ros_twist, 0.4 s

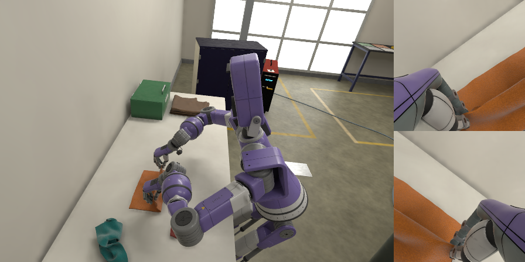R 488 -158 73, 0 0 -100, 100 0 0, 0, tips 16 35 125, 22 51 126, 9 51 126, -13 47 122. L 489 73 74, 0 0 -100, -100 0 0, 0, tips 16 -34 125, 22 -49 125, 8 -50 126, -13 -47 121. Base. Camera 318 872 991, -1 -84 -54, -99 -5 9

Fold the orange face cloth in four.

right_twist: {linear: {x: 0.016, y: -0.001, z: -0.008}, angular: {x: 0.00, y: 0.00, z: 0.00}}
right_gripper: {position: 0.000}
right_thumb: {thumb_x: 0.000, thumb_y: 0.000, thumb_z: 0.000}
right_index: {index_x: 0.000, index_y: 0.000, index_z: 0.000}
right_middle: {middle_x: 0.000, middle_y: 0.000, middle_z: 0.000}
right_ring: {ring_x: 0.000, ring_y: 0.000, ring_z: 0.000}
left_twist: {linear: {x: 0.015, y: 0.001, z: -0.009}, angular: {x: 0.00, y: 0.00, z: 0.00}}
left_gripper: {position: 0.000}
left_thumb: {thumb_x: 0.000, thumb_y: 0.000, thumb_z: 0.000}
left_index: {index_x: 0.000, index_y: 0.000, index_z: 0.000}
left_middle: {middle_x: 0.000, middle_y: 0.000, middle_z: 0.000}
left_ring: {ring_x: 0.000, ring_y: 0.000, ring_z: 0.000}
cmd_vel: {linear: {x: 0.000, y: 0.000}, angular: {z: 0.000}}
